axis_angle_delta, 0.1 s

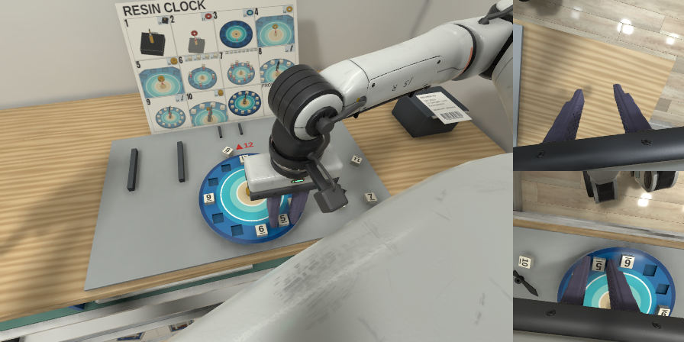R 291 -196 48, 0 0 -100, 34 94 0, 28. L 505 316 127, 1 0 -100, -5 100 0, 50. Base. Head -32 52. Camera 134 -40 467, 52 -33 -79, -53 -85 0

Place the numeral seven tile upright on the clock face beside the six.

right position: 0.0 -0.1 0.7; rotation: 0.07 0.98 0.16 0.1; gripper: 3.4
left position: 0.0 0.0 0.0
base: 0.0 0.0 0.0
